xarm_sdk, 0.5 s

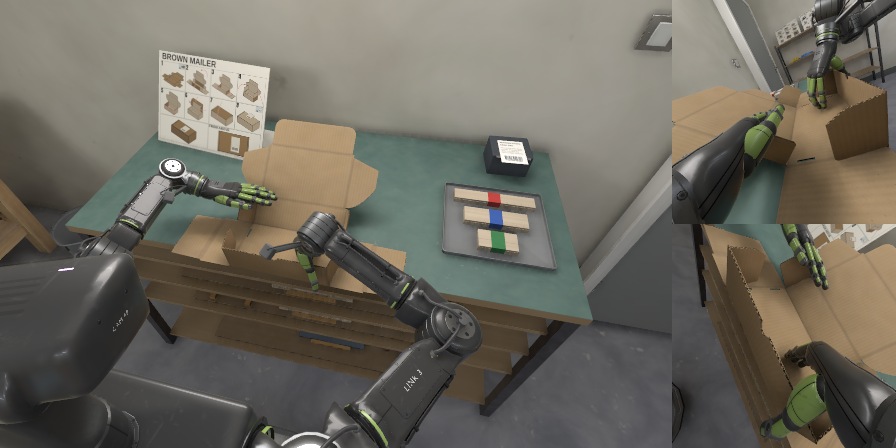R 481 -74 828, -14 -10 -98, 82 55 -17, 96, tips 16 -9 123, 21 106 124, 4 110 125, -13 107 121, -28 104 102. L 611 149 828, -13 -47 -87, -29 86 -42, 29, tips 55 -104 75, 26 -141 100, 4 -154 102, -17 -144 97, -40 -123 85. Base. Camera -10 -272 1564, 66 17 -73, 23 -97 -2
right.set_servo_cartesian([481.1, -73.7, 827.5, -169.9, 0.4, 123.7])
right.set_gripper_position(850)
right.move_thumb(15.9, -8.6, 122.7)
right.move_index(21.2, 106.0, 124.0)
right.move_middle(3.7, 109.5, 124.8)
right.move_ring(-12.5, 106.8, 121.4)
right.move_little(-28.0, 104.5, 102.2)
left.set_servo_cartesian([610.6, 148.7, 827.6, -154.3, -14.4, -168.2])
left.set_gripper_position(253)
left.move_thumb(55.0, -103.7, 74.6)
left.move_index(26.2, -140.8, 100.4)
left.move_middle(3.9, -153.7, 101.8)
left.move_ring(-17.5, -144.4, 97.2)
left.move_little(-40.0, -123.1, 84.8)
base.move(0.0, 0.0, 0.0)

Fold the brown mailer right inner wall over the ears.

right.set_servo_cartesian([478.1, -75.4, 817.9, -167.3, -0.1, 123.7])
right.move_thumb(15.0, -7.6, 122.7)
right.move_index(21.2, 105.4, 123.8)
right.move_middle(4.8, 102.9, 126.8)
right.move_ring(-12.7, 106.4, 121.9)
right.move_little(-27.7, 104.7, 101.7)
left.set_servo_cartesian([581.6, 147.9, 818.7, -148.8, -6.7, -181.8])
left.set_gripper_position(257)
left.move_thumb(55.7, -103.7, 74.9)
left.move_index(26.8, -142.8, 97.3)
left.move_middle(4.0, -153.8, 101.7)
left.move_ring(-17.4, -144.4, 97.1)
left.move_little(-40.0, -123.0, 85.5)
